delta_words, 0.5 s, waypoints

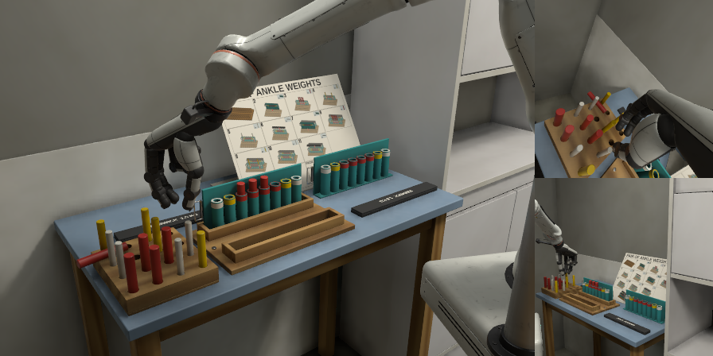R -176 406 893, 1 100 1, -86 0 51, 23, tips 21 44 176, 34 89 178, 8 89 178, -14 57 93, -30 55 85. Base. Camera 1357, -1 38 93, 100 1 0

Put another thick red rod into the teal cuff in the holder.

R left 57 down 30 near 64 tipaway 0t500500500i500500500m500500500r500500500l500500500 B500500500
